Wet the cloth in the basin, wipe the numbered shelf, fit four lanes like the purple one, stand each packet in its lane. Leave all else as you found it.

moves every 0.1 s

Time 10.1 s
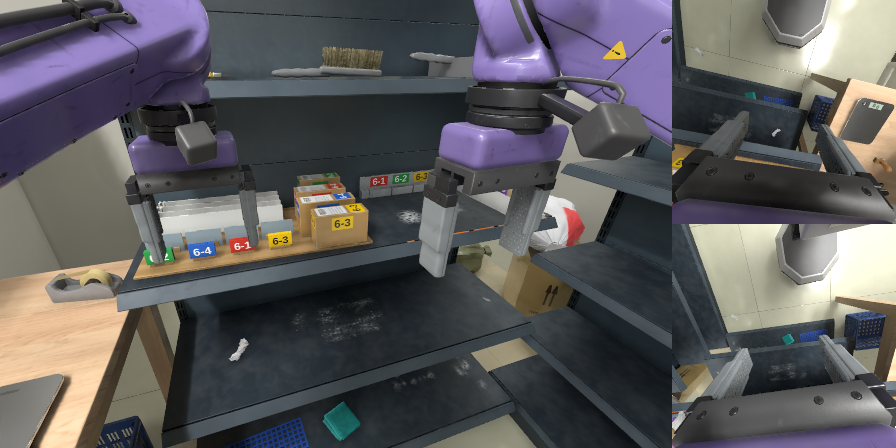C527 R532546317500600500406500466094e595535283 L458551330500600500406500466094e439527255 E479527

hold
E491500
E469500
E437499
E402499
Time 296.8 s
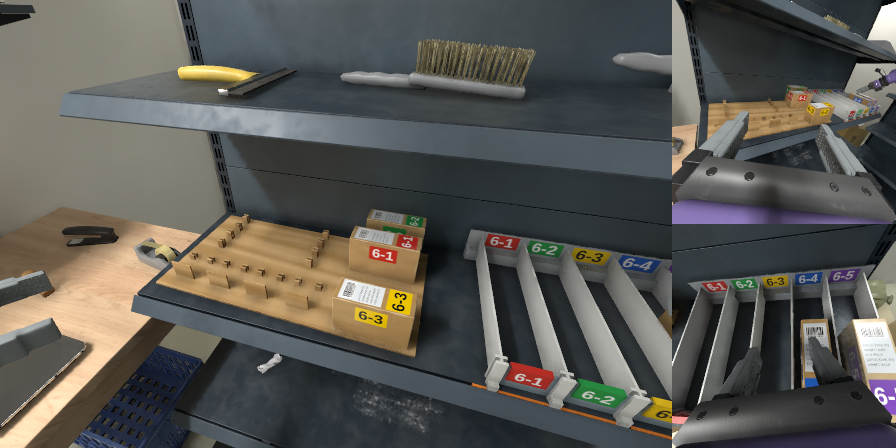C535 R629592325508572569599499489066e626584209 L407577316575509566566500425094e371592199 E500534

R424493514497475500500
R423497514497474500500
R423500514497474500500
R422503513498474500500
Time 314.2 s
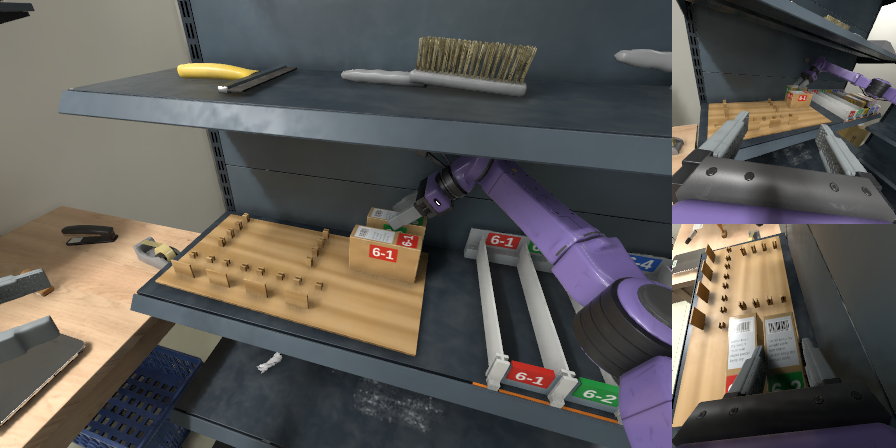C535 R530598396433571523532500595050e579573301 L407576316575509566566500425094e371592199 E500534

R500500500500500500497
R500500500500500500497
R500500500500500500497
R500500500500500500497
R500500500500500500497
R500500500500500500497
R500500500500500500497
R500500500500500500497
R500500500500500500497
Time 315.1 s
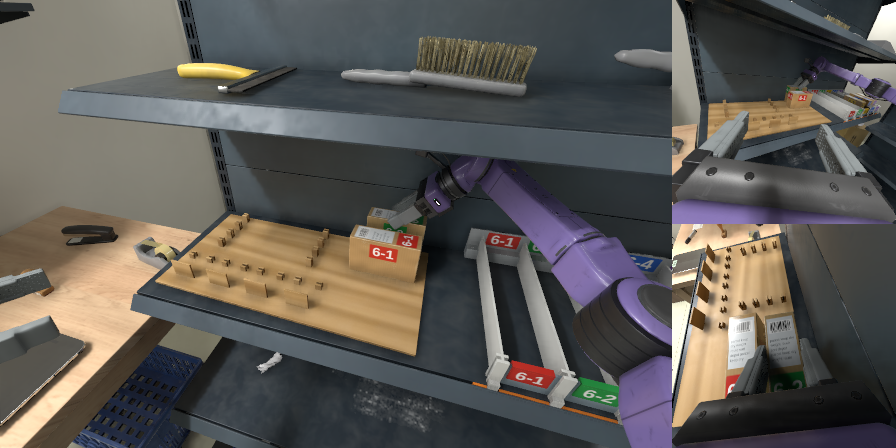C535 R530599396433571523532500595045e578573301 L407576316575509566566500425094e371592199 E500534

R500500500500500500497
R500500500500500500497
R500498500500500500497
R500492500
R501484500500501500500
R508479501501504501500
R517479502502509502500
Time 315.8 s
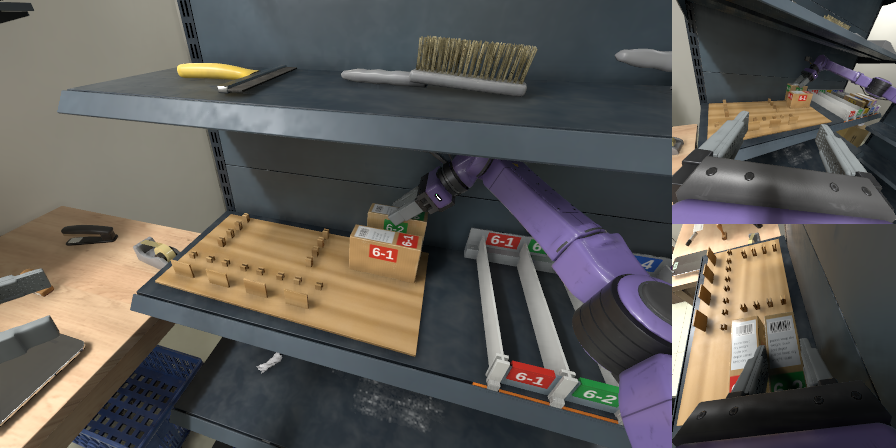C535 R530595396433571523533500594045e578571301 L407576316575509566566500425094e371592199 E500534

R529478501503515504497
R538477497504519505500
R541477490505522507500
R541478483507523508500
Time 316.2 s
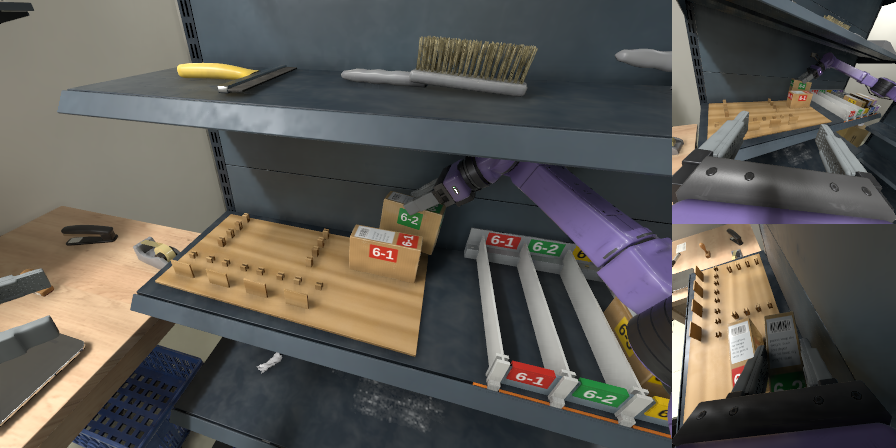C535 R540588396436567538550498587045e593571295 L407576316575509566566500425094e371592199 E500534

R538481478508523509500e563515456
R535483475509522510500
R531483474510520511500
R529484473512519512500
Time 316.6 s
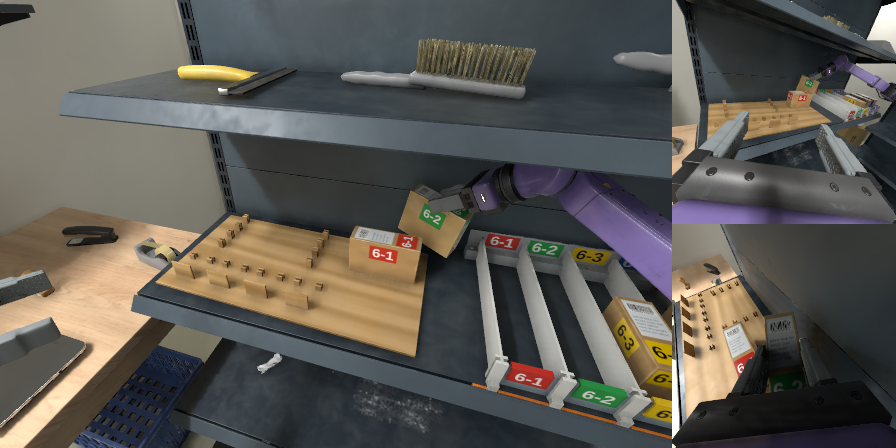C535 R552584389442556559570497571045e611576281 L407576316575509566566500425094e371592199 E500534

R527483472513518512500
R527484471514518512500
R527483469515518511500
R528484467515518510500
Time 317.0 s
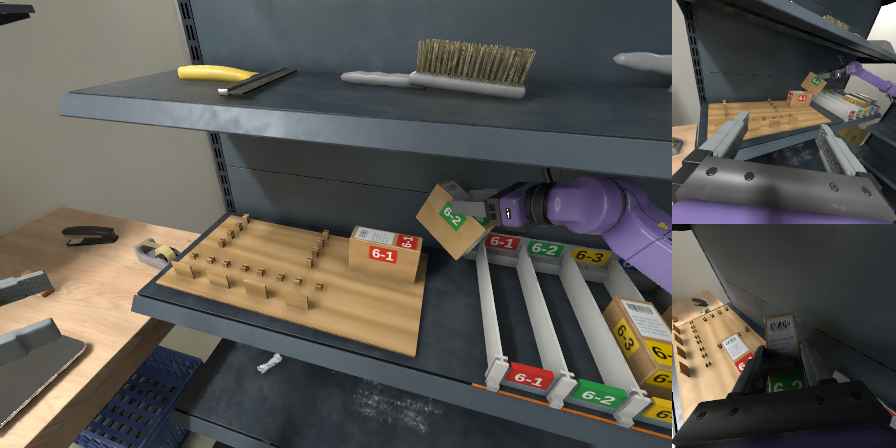C535 R561579380450539578583497555045e623579264 L407577316575509566566500425094e371592199 E500534

R530485464514519508500
R532488461512521507500
R535491457508523505500
R537495455503524503500
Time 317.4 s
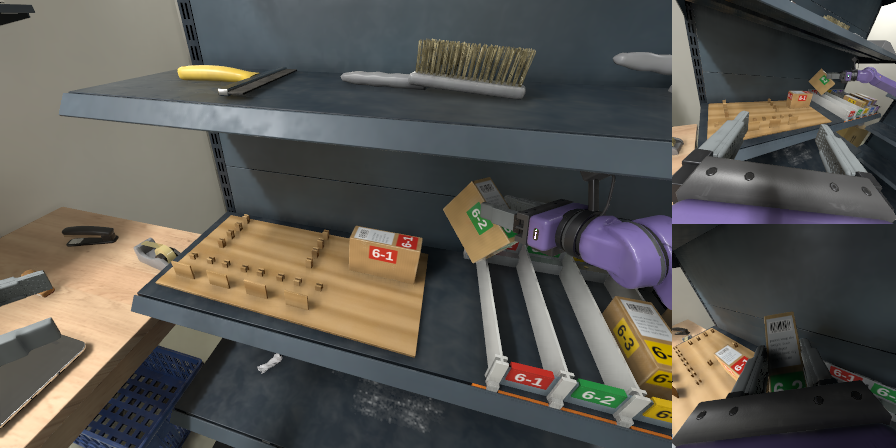C535 R571575369467524591594497534045e629580246 L407576316575509566566500425094e371592199 E500534

R539500455497524501500
R539504456492524500500
R537508459487523500500
R534510461484521501500
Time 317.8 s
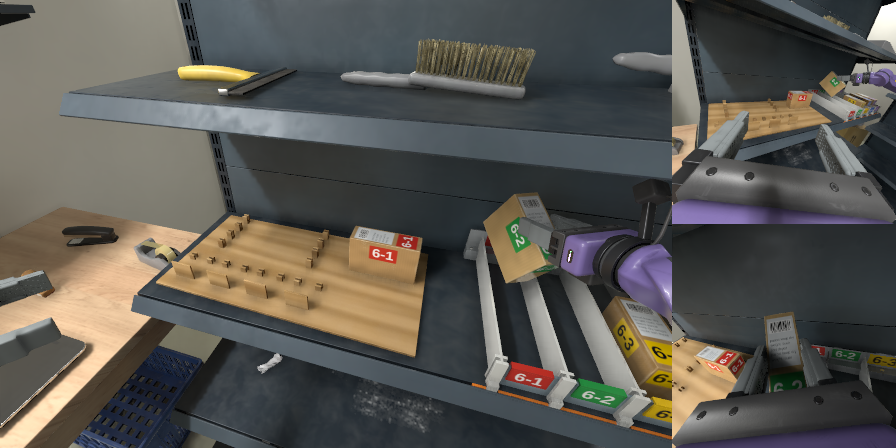C535 R583575354491529595600498510045e630580232 L407576316575509566566500425094e371592199 E500534

R531512464481520501497
R529513465480518502500
R527513467479517502497
R525514468479516503500
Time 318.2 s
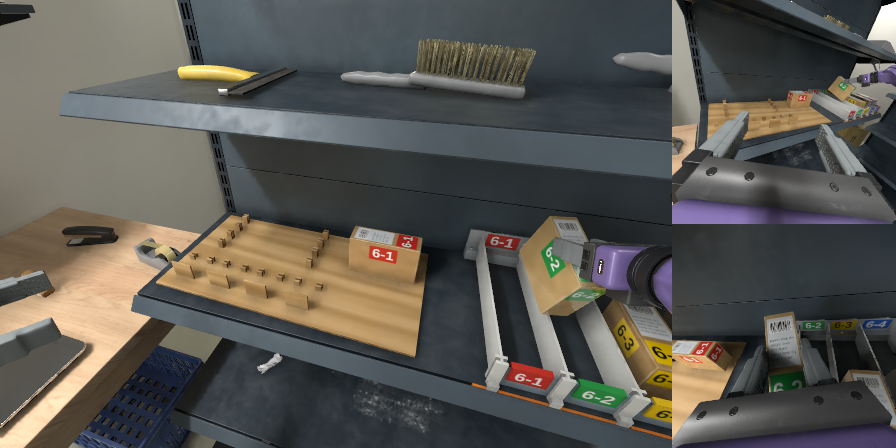C535 R592579343510547588599500489045e630580227 L407577316575509566566500425094e371592199 E500534

R522514470478515504500
R519513472479513505500
R515512477482511505497
R511509482486508504500
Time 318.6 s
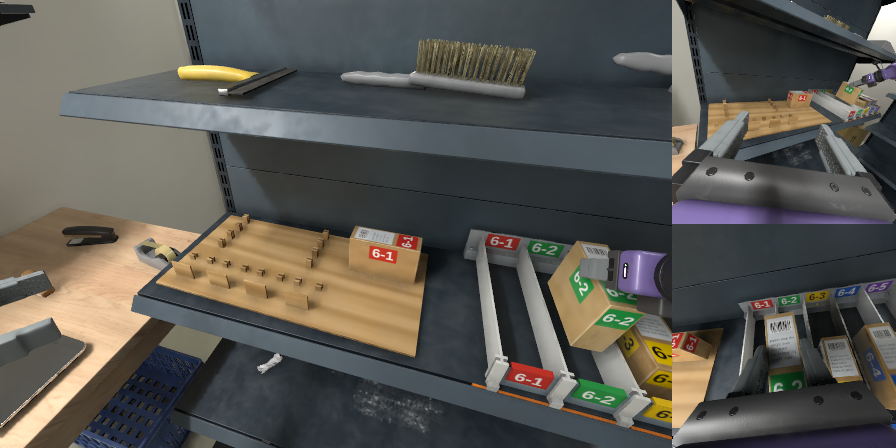C535 R599583334519565574597500475045e630579228 L407577316575509566566500425094e371592199 E500534

R506506489491505503500
hold
hold
R500500499499500500500
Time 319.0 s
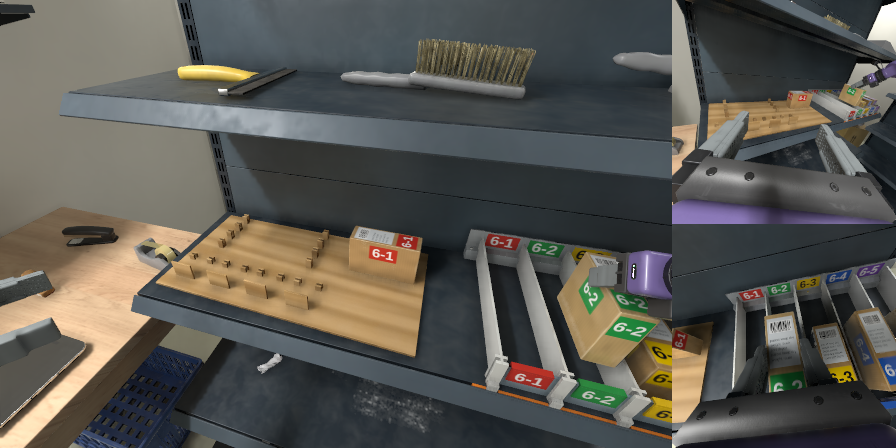C535 R600584331521571568596500471045e630579229 L407576316575509566566500425094e371592199 E500534

hold
hold
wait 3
R499508500
R499517499
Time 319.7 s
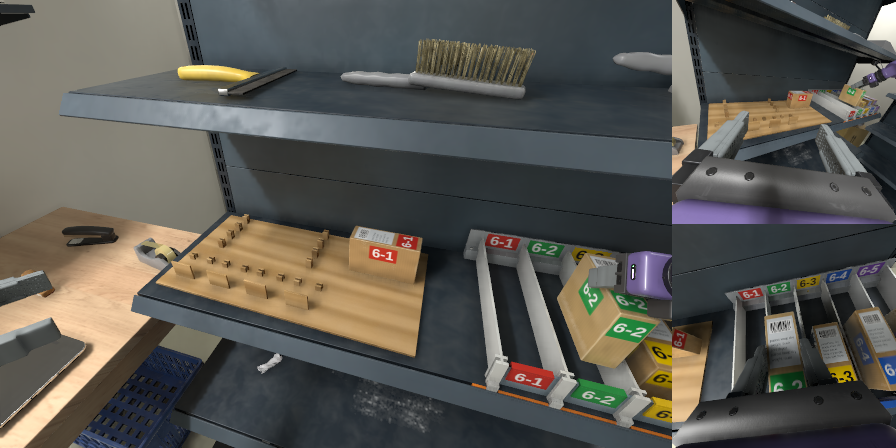C535 R600585331521571567596500471045e630579229 L407577316575509566566500425094e371592199 E500534

R499527499
R500532499
R500532500
R500530500
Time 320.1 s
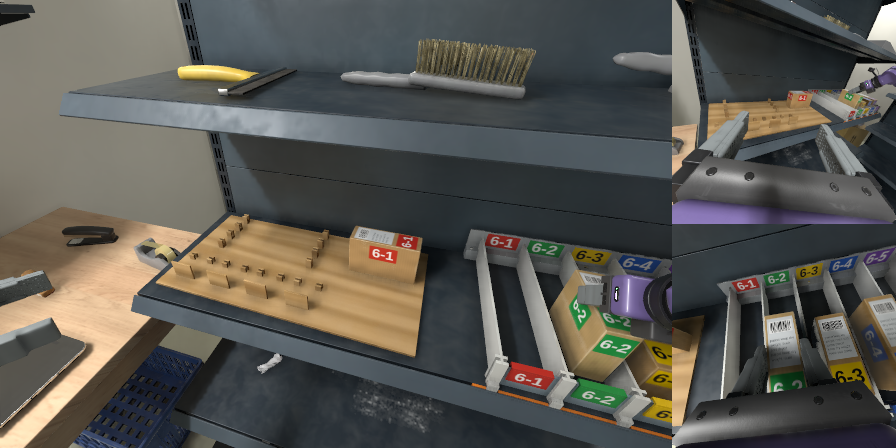C535 R600595331521571567596500471045e630580225 L407576316575509566566500425094e371592199 E500534

R500525500e498498491
R500519499
R500512499
hold
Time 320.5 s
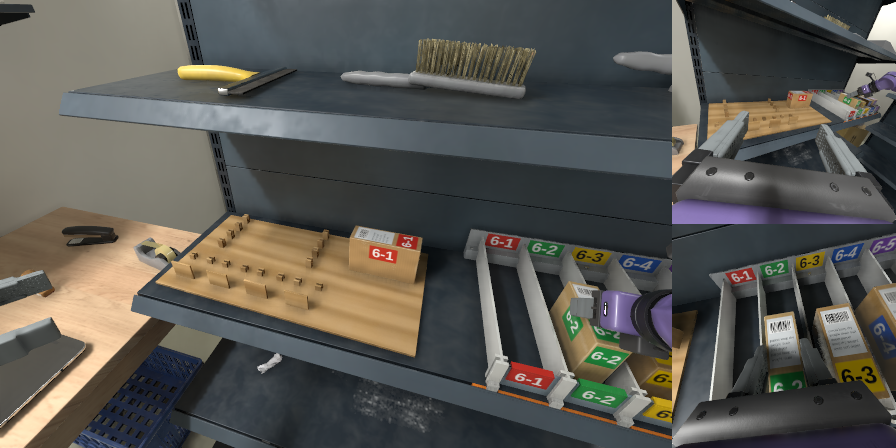C535 R600601331521571567596500471045e629579222 L407576316575509566566500425094e371592199 E500534

hold
R500501500500500500508
R500500500
hold
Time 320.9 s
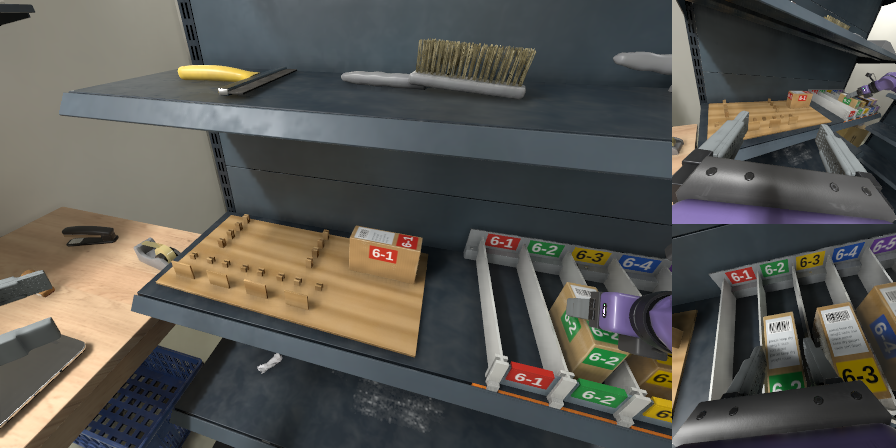C535 R600601331521571567596500471053e629579222 L407576316575509566566500425094e371592199 E500534

hold
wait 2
R500490500
R500481500
R500475500500499500500
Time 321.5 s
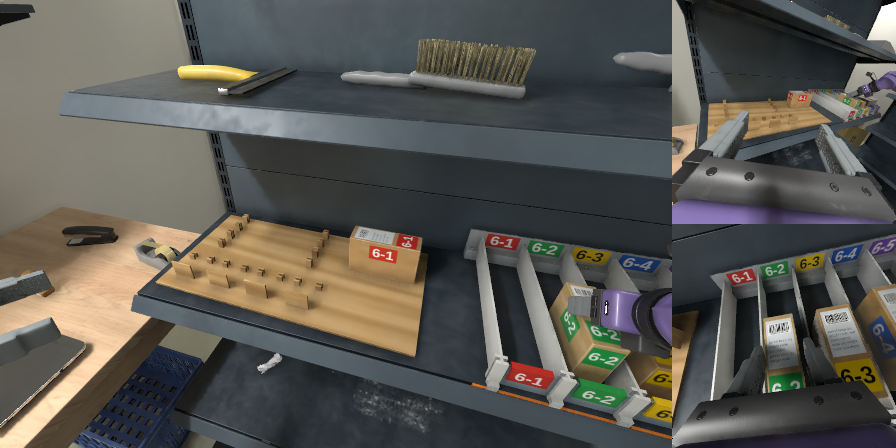C535 R600599331521571567596500471053e629579223 L407576316575509566566500425094e371592199 E500534

R499476501500496500500
R495481503500491500500
R491486507500485500500
R484490511501480500500
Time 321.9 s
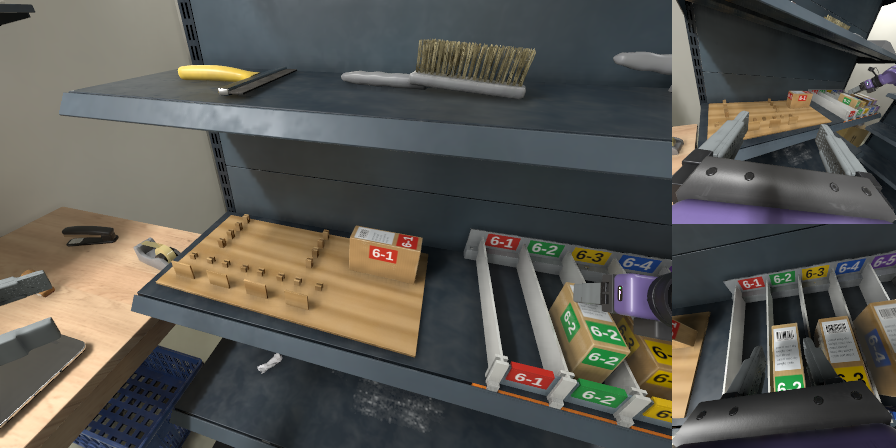C535 R599592332516571569598500478053e630579224 L407576316575509566566500425094e371592199 E500534

R478493516501477500509
R471495520501476500500
R466496523501475500500
R462499526500475500500
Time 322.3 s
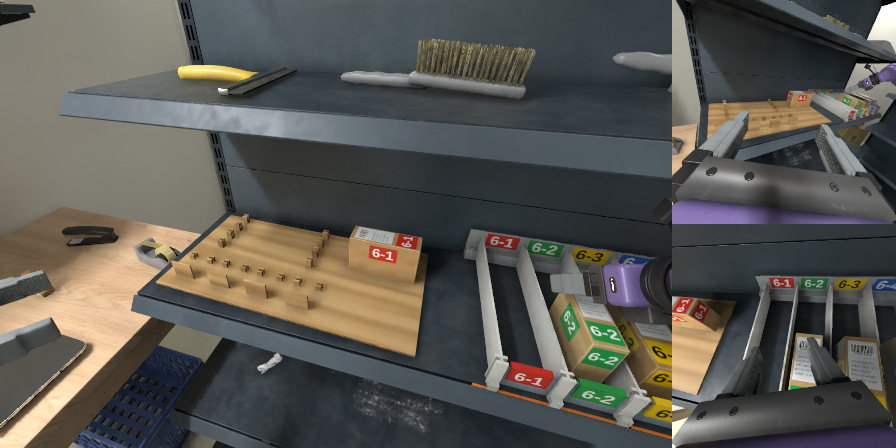C535 R591591338498570571600500503062e630579229 L407576316575509566566500425094e371592199 E500534

R459500528500475500500
R457500530500475500500
R455500531501475500500
R453500532501475500500
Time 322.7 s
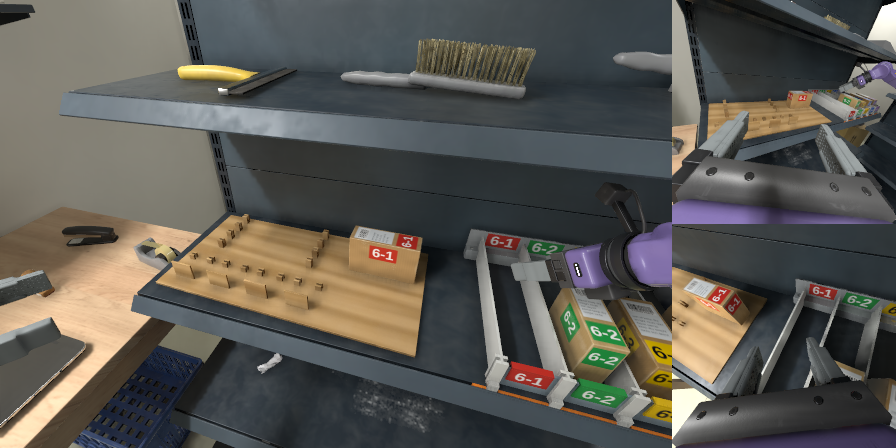C535 R578591347479571567595500530062e630579241 L407576316575509566566500425094e371592199 E500534

R451500533500476501500e490501550
R450501533500476500500
R449501533500475500500
R448502533500475500500
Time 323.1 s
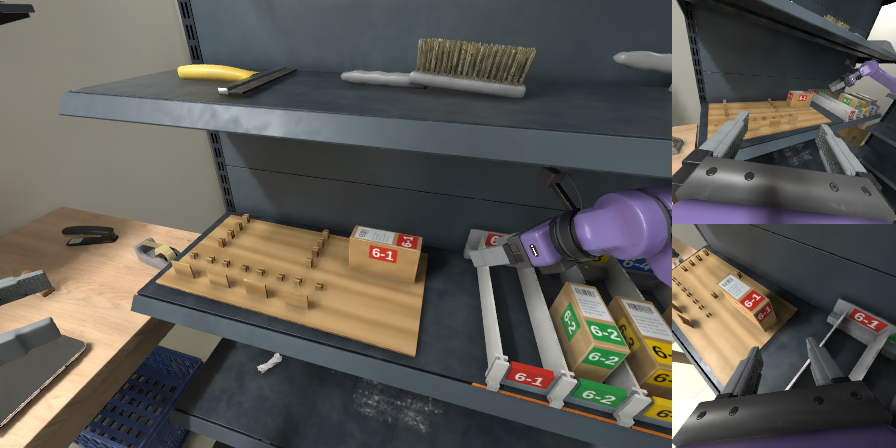C535 R562591357462571559584500554062e626579257 L407576316575509566566500425094e371592199 E500534

R447501533500475500500
R447502532500476500500
R447502532500476500500
R447504531501475500500
